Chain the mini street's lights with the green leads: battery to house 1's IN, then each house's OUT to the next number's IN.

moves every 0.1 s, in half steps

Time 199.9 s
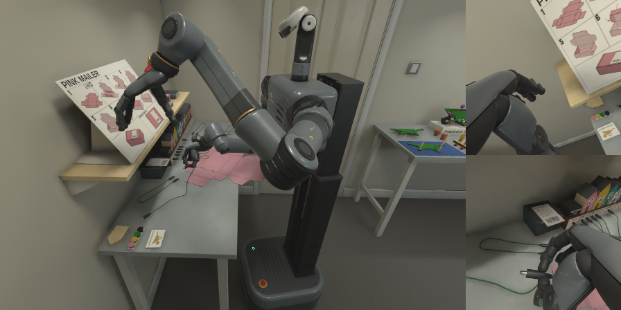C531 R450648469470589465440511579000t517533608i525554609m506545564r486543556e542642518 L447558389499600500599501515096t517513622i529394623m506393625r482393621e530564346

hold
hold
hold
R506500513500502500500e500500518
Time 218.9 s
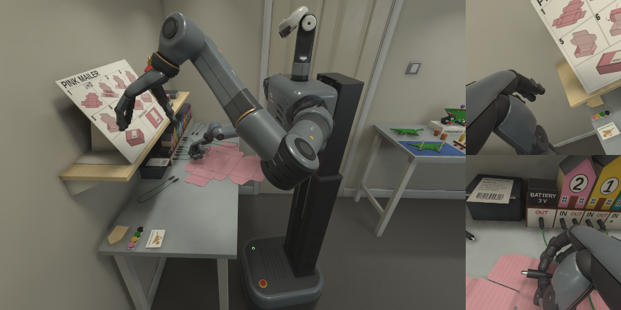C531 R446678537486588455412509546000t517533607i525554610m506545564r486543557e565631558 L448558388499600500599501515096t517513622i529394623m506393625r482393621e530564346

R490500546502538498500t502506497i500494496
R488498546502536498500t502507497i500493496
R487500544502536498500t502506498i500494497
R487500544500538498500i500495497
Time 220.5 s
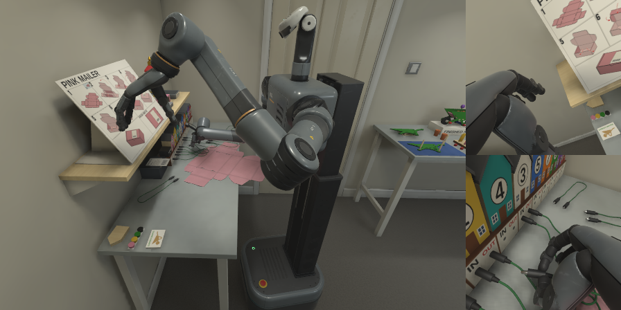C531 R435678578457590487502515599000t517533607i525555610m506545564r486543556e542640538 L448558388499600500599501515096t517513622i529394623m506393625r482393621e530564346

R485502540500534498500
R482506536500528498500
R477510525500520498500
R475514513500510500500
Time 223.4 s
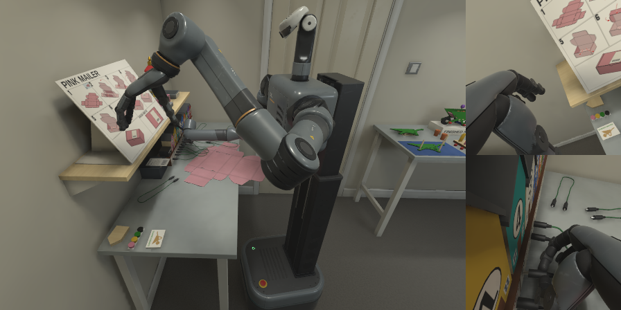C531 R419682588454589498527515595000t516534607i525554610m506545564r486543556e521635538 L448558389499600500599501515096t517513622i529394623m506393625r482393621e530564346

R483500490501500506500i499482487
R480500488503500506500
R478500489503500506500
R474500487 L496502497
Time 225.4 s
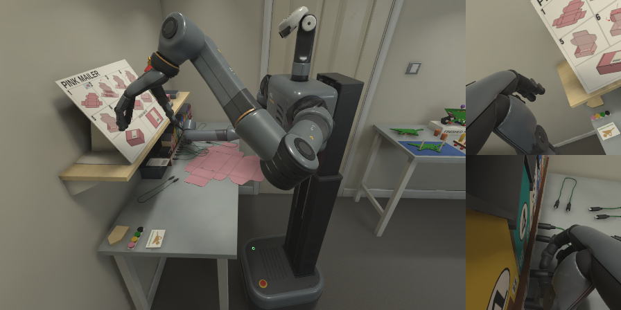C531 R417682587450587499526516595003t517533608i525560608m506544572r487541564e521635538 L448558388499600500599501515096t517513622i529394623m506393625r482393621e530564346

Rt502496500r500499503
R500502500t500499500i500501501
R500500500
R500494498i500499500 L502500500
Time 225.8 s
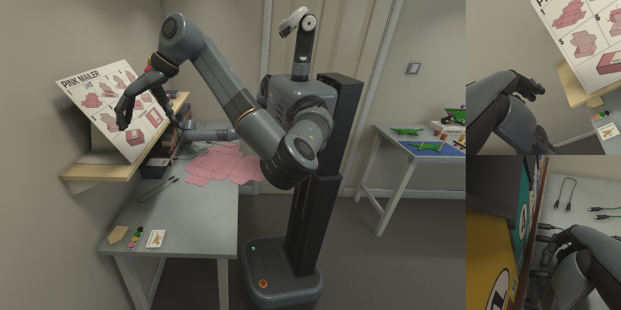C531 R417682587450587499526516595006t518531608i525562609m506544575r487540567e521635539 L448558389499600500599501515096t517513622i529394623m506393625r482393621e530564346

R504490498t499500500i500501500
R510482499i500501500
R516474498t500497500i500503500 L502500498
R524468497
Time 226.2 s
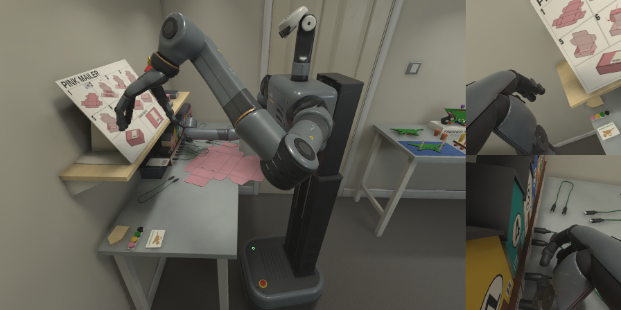C531 R420677587450587500526516595008t517529608i526564609m506544575r487540567e524636538 L448558388499600500599501515096t517513622i529394623m506393625r482393621e530564346

R530468498t500497500i500502500
R524476499
R516484500t500499500
R506492501
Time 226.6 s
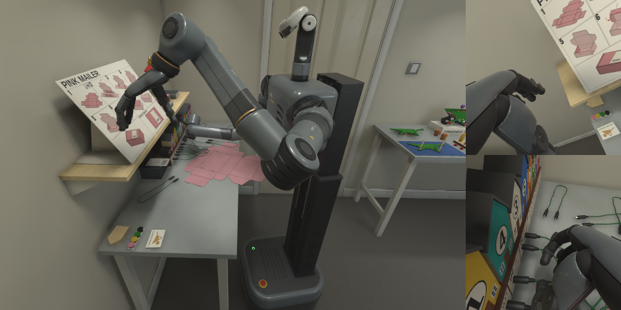C531 R425672587450587500526516595011t517527607i526565609m506544575r487540567e528637538 L448558388499600500599501515096t517513622i529394623m506393625r482393621e530564346

R502498502
hold
hold
R515500506
R532502512
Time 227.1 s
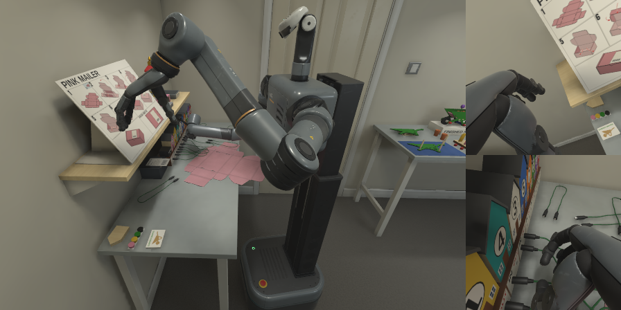C531 R426672587450587500526515595011t517527608i526565609m506544575r487540567e529638538 L448558388499600500599501515096t517513622i529394623m506393625r482393621e530564346

R555504523502498500500
R575504535504498500500e570510513
R590504541504498500500e583508516
R594504543504496500500
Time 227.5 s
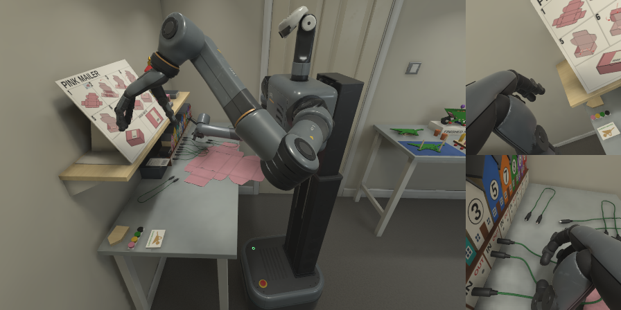C531 R441673594450587501525513596011t517527608i526565609m506544575r487540567e543640540 L448558388499600500599501515096t517513622i529394623m506393625r482393621e530564346

R594506543506496497500
R594506543506498497500
R592506541504498500500e583492506
R590508539504498500500
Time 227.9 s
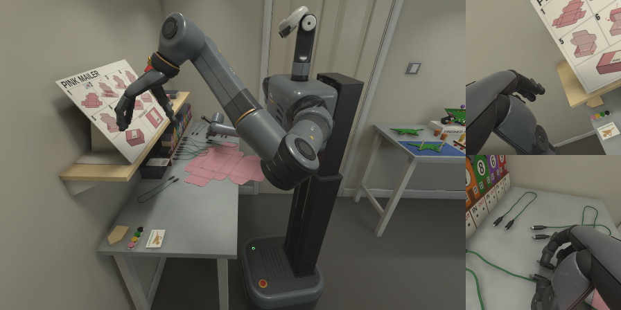C531 R461674603451587503523509597011t517527608i526565609m506544575r487540567e561639541 L448558388499600500599501515096t517513622i529394623m506393625r482393621e530564346

R575512533504498500500
R553518524e548486510
R528518513502498498500e530488514
R509516505
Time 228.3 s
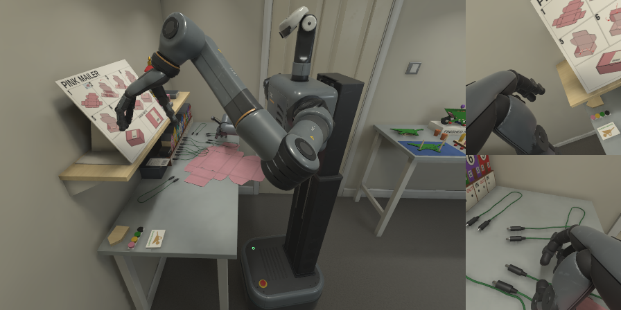C531 R473677608452587504521507597011t517527608i526565609m506544575r487540567e572637542 L448558388499600500599501515096t517513622i529394623m506393625r482393621e530564346

R500510502500500500500
hold
hold
hold
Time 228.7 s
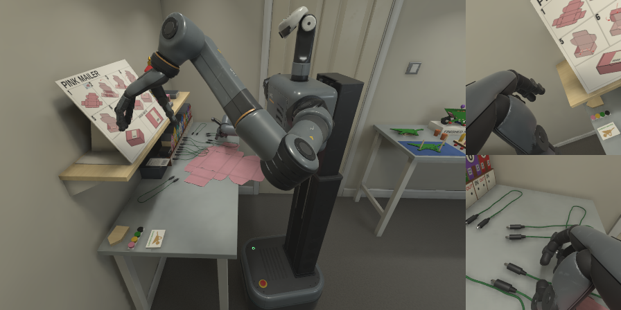C531 R473679608452587504521507597011t517527608i526565609m506544575r487540567e572637542 L448558388499600500599501515096t517513622i529394623m506393625r482393621e530564346

R496504502
R489508505500502500500
R477514511500504500500
R467520514500506500500
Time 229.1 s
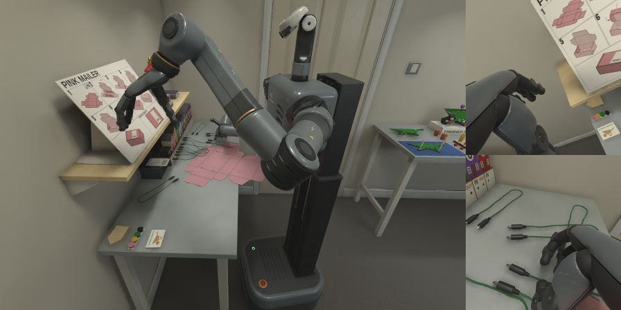C531 R470680609452587505523507597011t517527608i526565609m506544575r487540567e569637543 L448558388499600500599501515096t517513622i529394623m506393625r482393621e530564346

R466524514
R467524514500504498500
R477522511
R487520506502502500500
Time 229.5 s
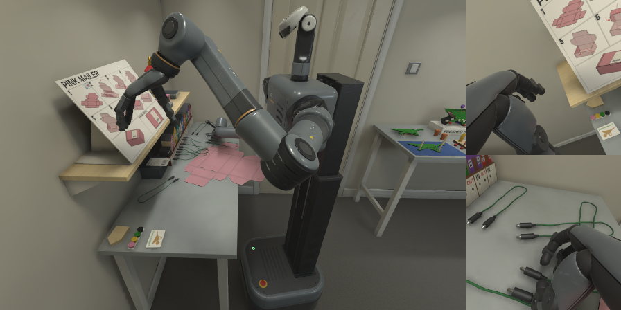C531 R464686612453588506526507596011t517527608i526565609m506544575r487540567e561638544 L448558388499600500599501515096t517513622i529394623m506393625r482393621e530564346

R494518501
R498516500
R500514500
R500512500
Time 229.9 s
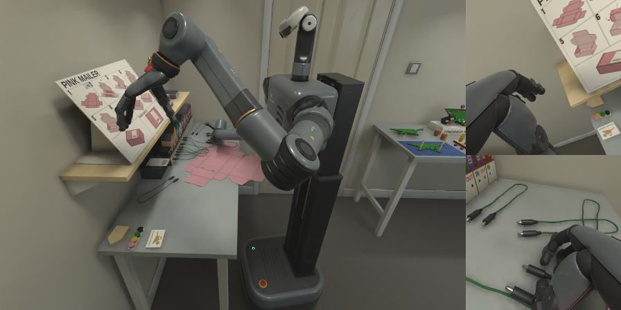C531 R463688613452588507526507596010t517528607i526565609m506544575r487540567e559639544 L448558388499600500599501515096t517513622i529394623m506393625r482393621e530564346

hold
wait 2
Rt499498502
hold
R502504500
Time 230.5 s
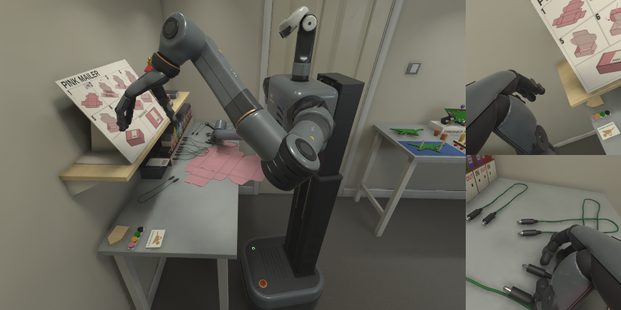C531 R463688613452588507526507596010t518528607i526565609m506544575r487540567e559639544 L448558388499600500599501515096t517513622i529394623m506393625r482393621e530564346

Rt499503501i499495500
R502504500t499504501
Ri500495500
Rt500503500i500495500
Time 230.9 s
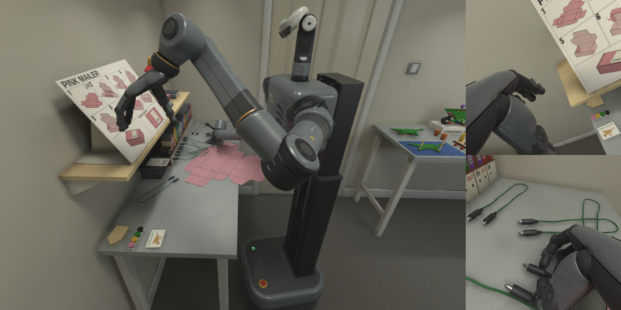C531 R463688612452588507526507596004t518531608i525560609m506544575r487540567e560639544 L448558388499600500599501515096t517513622i529394623m506393625r482393621e530564346

Ri500495500
Rt500502500i500495500
Rt499500501i500499500 L498500502
R502504502t500501499i500497498r500500499 L498500502
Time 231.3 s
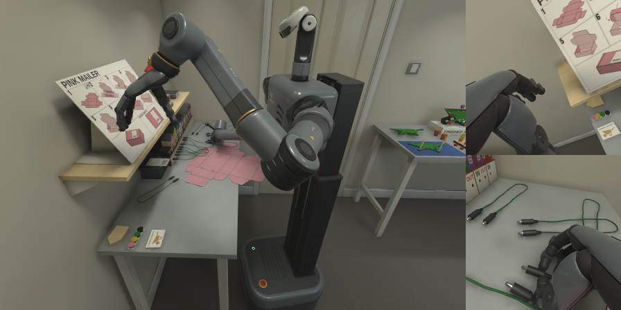C531 R463688613452588507526507596002t518532607i525556610m506544575r487540567e560639544 L448558388499600500599501515096t517513622i529394623m506393625r482393621e530564346

Rt500503499i500495497m500500497r500500497
hold
Rt500504499m500500497r500500497
R502500502m500500497r500500497
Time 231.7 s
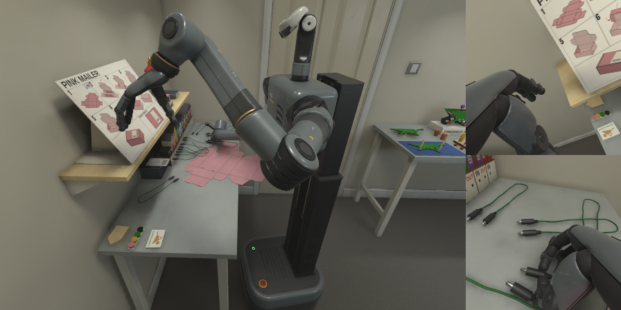C531 R463688613452588507526507596001t518532607i525555608m506544571r487540563e560639544 L448558388499600500599501515096t517513622i529394623m506393625r482393621e530564346

R502496502m500500497r500500497
R500486500i500497499m500500497r500500497 L500500500
R500480500t501502500m500500497r500501498e505496507
R500480500m500500499
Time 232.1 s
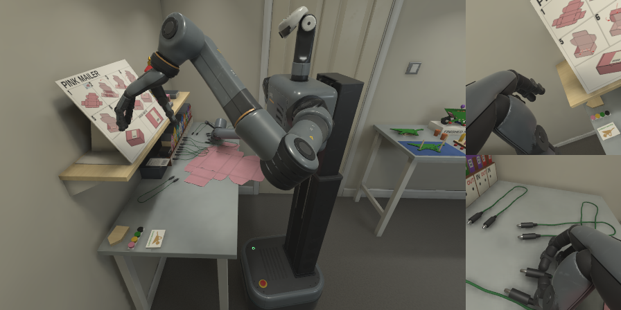C531 R463685613453588507526506596000t517532607i525555609m506544567r487541560e560638544 L448558388499600500599501515096t517513622i529394623m506393625r482393621e530564346

R500486500r500501501
R500492500m500500501
hold
R500500500
hold
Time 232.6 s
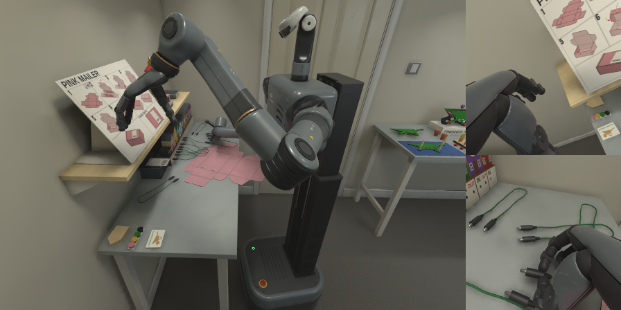C531 R463684613453588507526507596001t517532608i525554609m506544568r487542561e561638545 L448558388499600500599501515096t517513622i529394623m506393625r482393621e530564346

R500498500t501504498i500496498
R498490500t501505498m500500498r500500498
R492482501498500500500t501506498i500495497m500500497
R479476507496500499500r500501497
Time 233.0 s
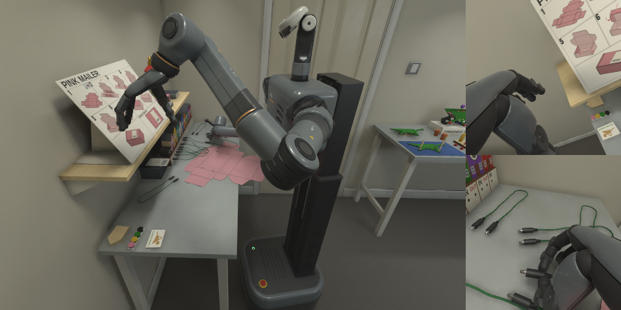C531 R462681613453588506526507596000t517533607i525554609m506544566r487542559e560638545 L448558388499600500599501515096t517513622i529394623m506393625r482393621e530564346

R461476511496498497500m500501498
R440482518493496495500m500501498r500501498
R422490522491494495500
R414494525491494495500i499494497e412478535
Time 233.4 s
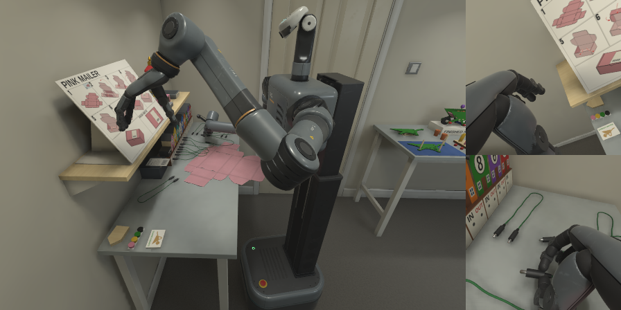C531 R448678617455589500523512597000t517533607i525554609m506545564r486543557e547636550 L448558388499600500599501515096t517513622i529394623m506393625r482393621e530564346

R414496523491496495500t502507498i500493497e409472531 L500500500
R424500520493496495500t502508497i500492495
R435504514496496497500t502509496i499491494
R451510508498498498500t502510496i499490494
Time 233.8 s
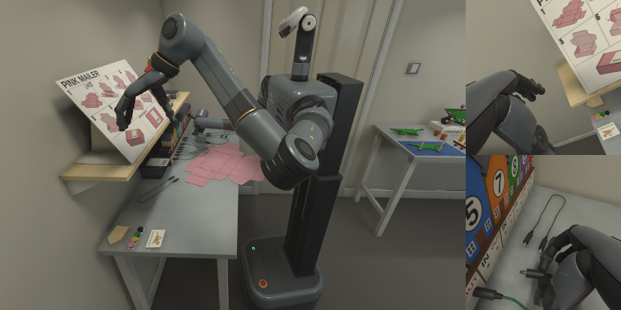C531 R433679621459591494521516597000t516533607i525554609m506545564r486543557e529630556 L448558388499600500599501515096t517513622i529394623m506393625r482393621e530564346

R468514504498498500500t502511495i499489493
R480510502t502510496i499490494
R490506501t502507497i499493495m500500499
Rt503505498i500495497
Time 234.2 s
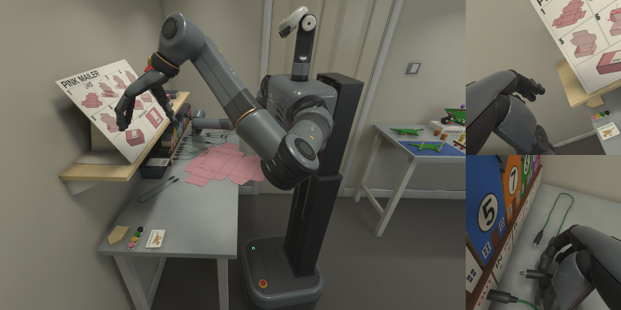C531 R429681621458591493520516597000t516533607i525554609m506545563r486543557e523628556 L448558388499600500599501515096t517513622i529394623m506393625r482393621e530564346

hold
R500500498
hold
R498500500500502500500
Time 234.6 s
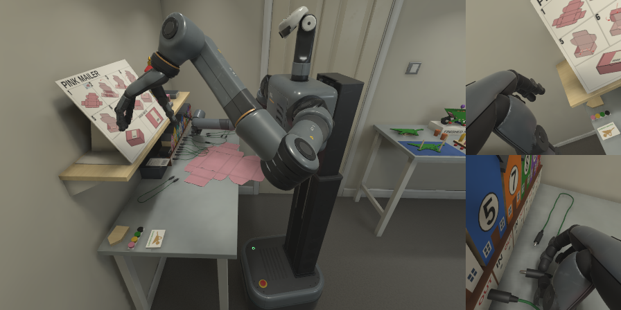C531 R429681621458591493520516597000t517533608i525554609m506545563r486543557e523628556 L448558388499600500599501515096t517513622i529394623m506393625r482393621e530564346

R494502501500504500500
R486502500502506502500
R478504499502510502500
R476506499500510502500
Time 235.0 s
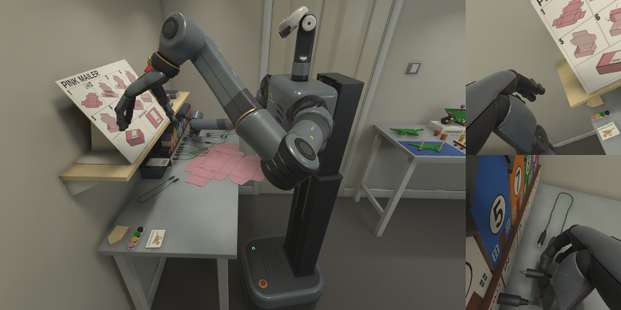C531 R425682621457590496526516595000t517533608i525554609m506545563r486543557e519627555 L448558388499600500599501515096t517513622i529394623m506393625r482393621e530564346

R478502499500506502500
R484500500
R488498499
R490500501
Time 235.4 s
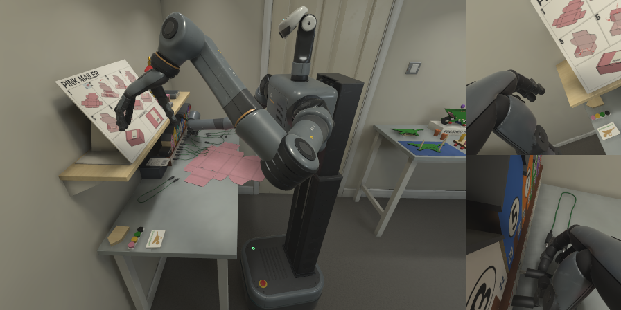C531 R422682621457590497527516595000t517533608i525554609m506545563r486543557e514624554 L448558388499600500599501515096t517513622i529394623m506393625r482393621e530564346

R492500501
R494500499
Rt502506498i500493496
Rt502507497i499492495
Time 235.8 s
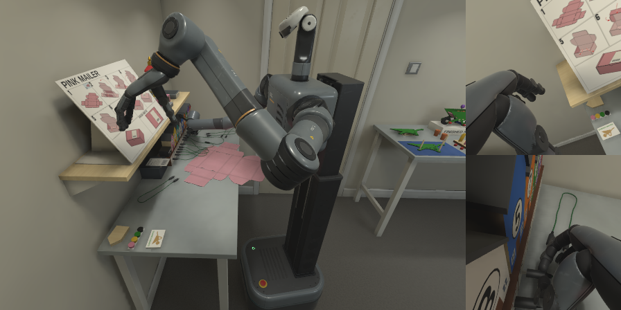C531 R421682621457590497527516595000t517533608i525554609m506545563r486543557e513624554 L448558388499600500599501515096t517513622i529394623m506393625r482393621e530564346

Rt502508497
Rt502509496i499490494
R496500499500502502500t503513494i499487491m500500501
R491498495502502504500t504518491i499483487
R487498490503500506500
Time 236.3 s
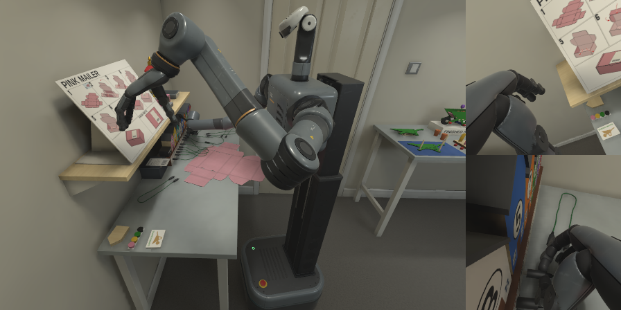C531 R421682621455589499528515595000t516534607i525554609m506545564r486543557e513624554 L448558389499600500599501515096t517513622i529394623m506393625r482393621e530564346

R484498488501500506500t505518491i499482487
R480498488501500508500
R478498487503500508500
R476498485 L498502496
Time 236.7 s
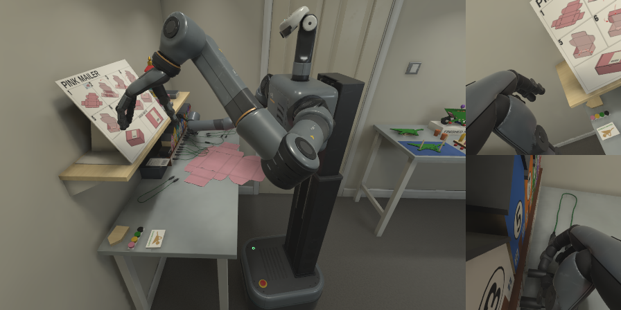C531 R420682621452588500529515595000t514536607i525555610m506545564r486543557e514624553 L448558389499600500599501515096t517513622i529394623m506393625r482393621e530564346

R472498485501498504500
R472500485
R476502487t506517491i498479485 L494504497
R478500487
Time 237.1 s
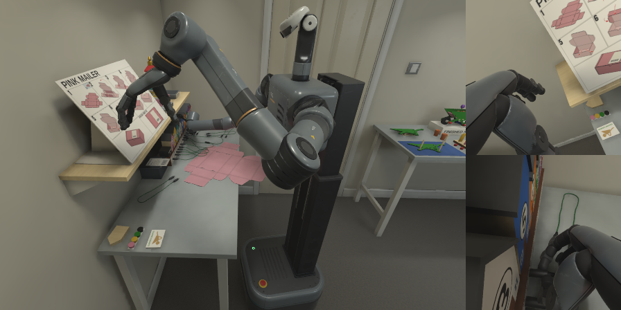C531 R418681621451587500529516594000t513537607i525556611m506545564r486543557e512624553 L449558389499600500599501515096t517513622i529394623m506393625r482393621e530564346

hold
L494502497
R482502488t508522487i498474479
R487502490t509526482i498471474
R493502493t510527482i498470473
R499502496
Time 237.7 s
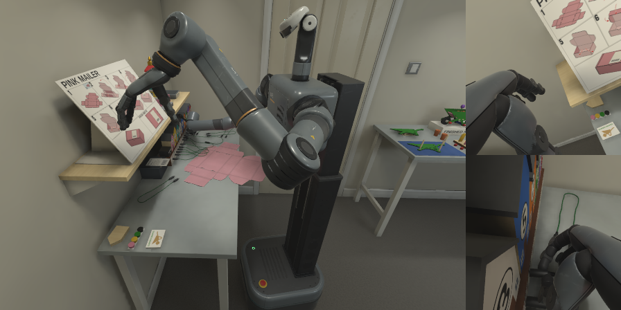C531 R418681621451587500528516594000t513538607i525556611m506545564r486543557e513624553 L448558389499600500599501515096t517513622i529394623m506393625r482393621e530564346

R504502499
Rt510527481 L498502500
R502502498t509525482i498471474
Rt507516490i498480484m500499504r500499503 L498500500
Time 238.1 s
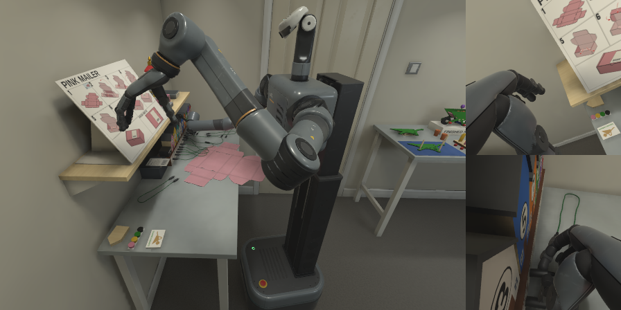C531 R418681621450587500528516595000t513538607i525556611m506545564r486543557e514624553 L448558388499600500599501515096t517513622i529394623m506393625r482393621e530564346

R502502498t505501498i500496494m500498508r500497507 L498500502
R502502498t504494501i500505498m500500506r500499506 L498500500
Rt504493501i500506498m500500506r500500506 L498500500
Rt503494501i500505499m500501505r500500504
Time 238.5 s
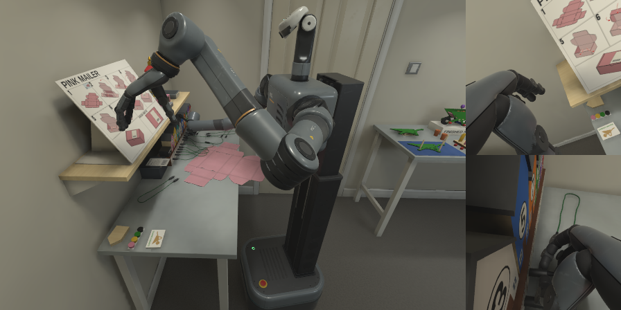C531 R419681621450587499527516595002t517533607i525560609m506544571r487541564e514625553 L448558388499600500599501515096t517513622i529394623m506393625r482393621e530564346

Rr500499503 L500500500
Rt500499500i500500501
R502498500t499501500i500499501
R502494500
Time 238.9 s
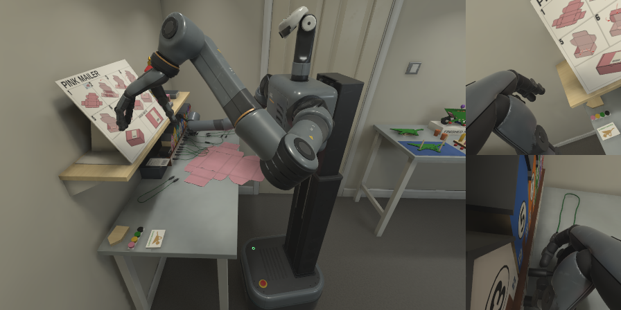C531 R419681621450587500527516595006t518530608i525562609m506544575r487540567e514625553 L448558389499600500599501515096t517513622i529394623m506393625r482393621e530564346

R506488499t499500500i500501500
R512478499t500499500 L502500498
R520472500t500497500i500503500
R526468499
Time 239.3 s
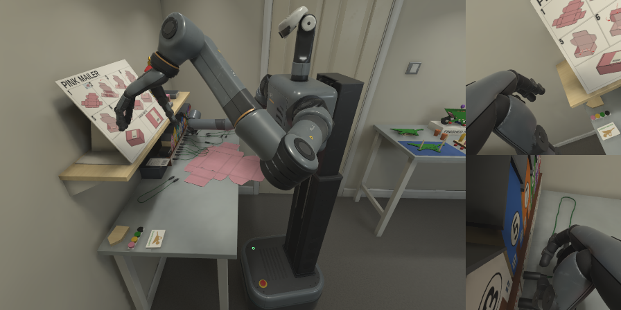C531 R421677621450587500527516595007t517530608i525563609m506544575r487540567e518627554 L448558388499600500599501515096t517513622i529394623m506393625r482393621e530564346

R526470497t500497500i500503500
R520476498
R512486501
R506494501
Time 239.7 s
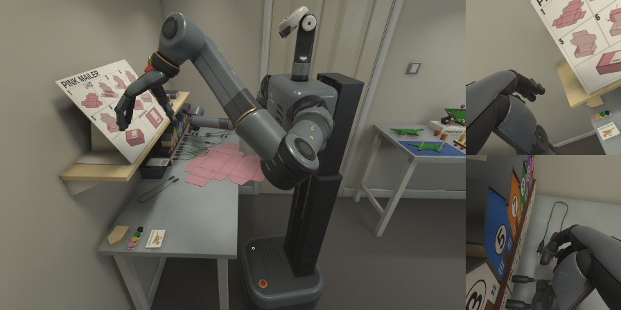C531 R426672620450587500527516595011t517527608i526566609m506544575r487540567e523629554 L448558388499600500599501515096t517513622i529394623m506393625r482393621e530564346

L500500500
hold
hold
R511500495
R527502489502500500500e532512500
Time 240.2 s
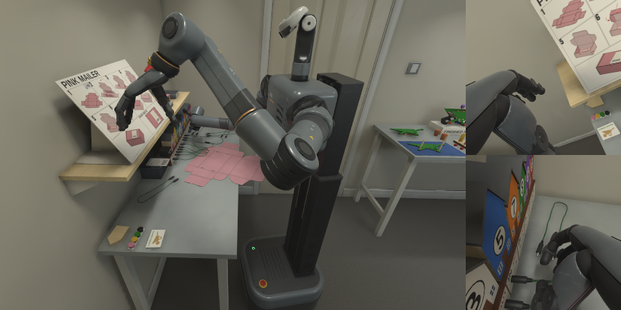C531 R427672620450587500527516595012t517527608i526566609m506544575r487540567e524629554 L448558388499600500599501515096t517513622i529394623m506393625r482393621e530564346

R548504480504498500500e556522497
R563504474504498500500e571528489
R577506468504498500500e585530483
R582506466504496500500
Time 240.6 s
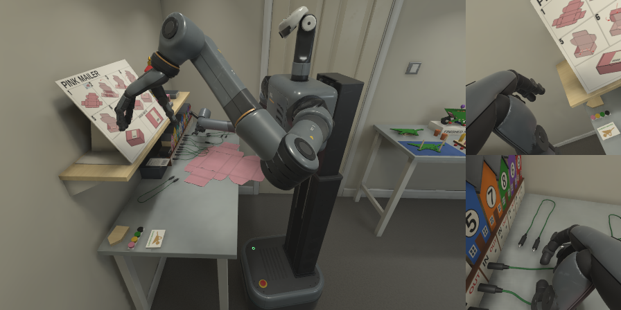C531 R440673615451587502526513596012t517527608i526566609m506544575r487540567e539635552 L448558388499600500599501515096t517513622i529394623m506393625r482393621e530564346

R586506463506496497500
R584506465506496497500
R580508466504496500500
R575510469504496500500e581500474
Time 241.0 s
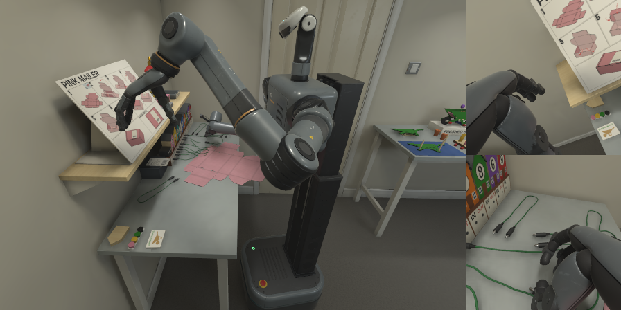C531 R458674607452587504523509597012t517527608i526566609m506544575r487540567e558638545 L448558388499600500599501515096t517513622i529394623m506393625r482393621e530564346

R559516474e564496480
R540520483502498500500
R519518492
R506514497
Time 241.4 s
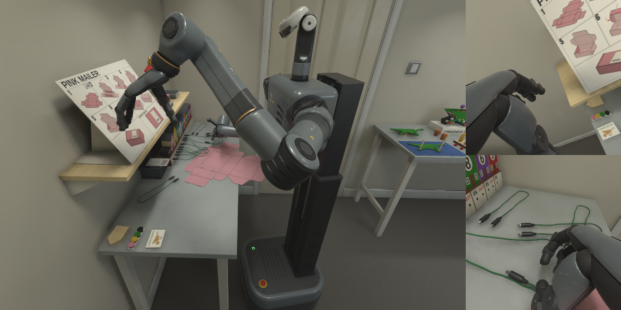C531 R467678603452587505522507597012t517527608i526566609m506544575r487540567e568638542 L448558388499600500599501515096t517513622i529394623m506393625r482393621e530564346

hold
R500504500
hold
hold
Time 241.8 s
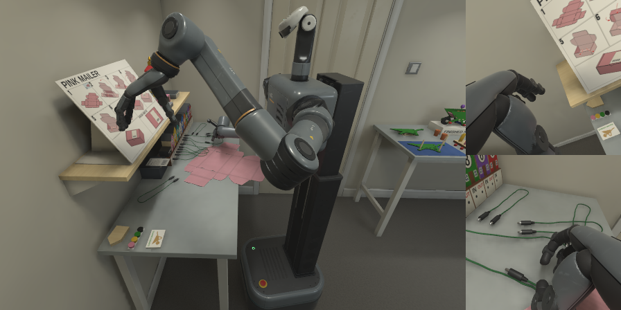C531 R467679603452587505522507597012t517527608i526566609m506544575r487540567e568638541 L448558388499600500599501515096t517513622i529394623m506393625r482393621e530564346

R486506504500494498500
R471514508500486498500t500499500
R461518511500482500500
R459520513500482500500
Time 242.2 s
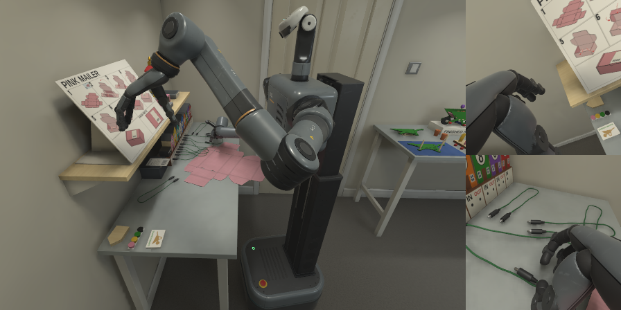C531 R462681604452588501514507599012t517527608i526566609m506544575r487540567e565637544 L448558388499600500599501515096t517513622i529394623m506393625r482393621e530564346

R465522510500484500500
R477522507500488500500
R489518505
R498516502
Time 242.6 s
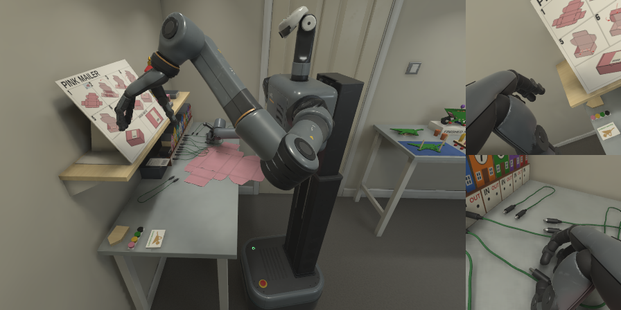C531 R456686605452588497505507600012t517526608i526566609m506544575r487540567e561637547 L448558388499600500599501515096t517513622i529394623m506393625r482393621e530564346

R503512506
R505504511
R508500513
R509500509
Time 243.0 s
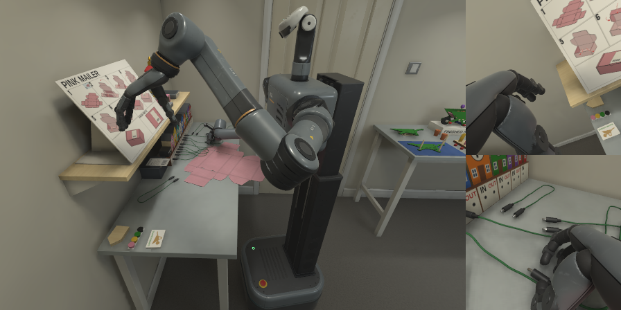C531 R457687607452588497505507600012t517526608i526566609m506544575r487540567e561637548 L448558388499600500599501515096t517513622i529394623m506393625r482393621e530564346

R510500503
R510500499
R506500497
hold
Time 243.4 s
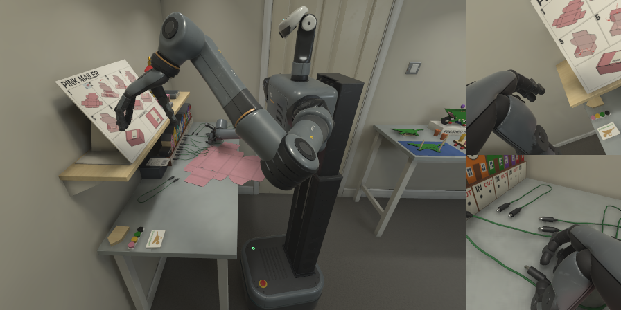C531 R459687608452588497505507600012t517526608i526566609m506544575r487540567e563637547 L448558388499600500599501515096t517513622i529394623m506393625r482393621e530564346

hold
R500500500
hold
R502502500
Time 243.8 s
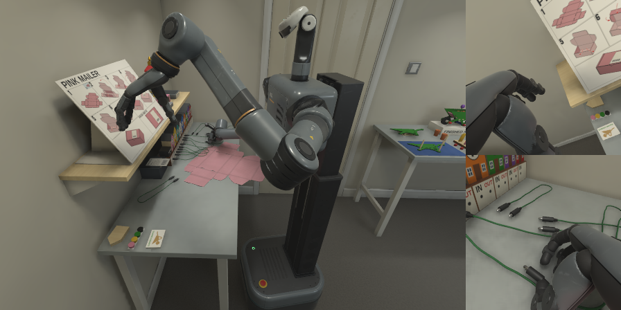C531 R459687608452588497505507600012t517526608i526566609m506544575r487540567e563637547 L448558388499600500599501515096t517513622i529394623m506393625r482393621e530564346

R504506500e507496505
R504508500e505498505
R502510500
hold
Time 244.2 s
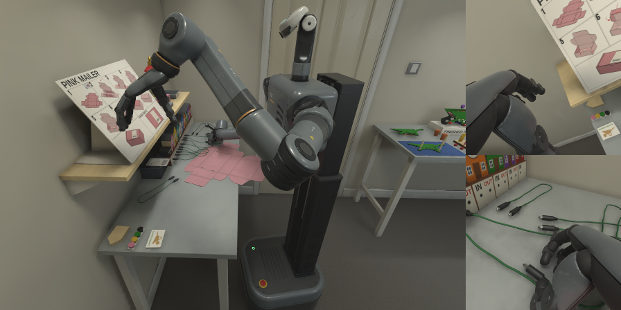C531 R459688607452588497505507600012t518527607i526566609m506544575r487540567e564636548 L448558388499600500599501515096t517513622i529394623m506393625r482393621e530564346

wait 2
R500506500
R500504500t499502501i500497500
Rt499504501i500495500
Ri499495500
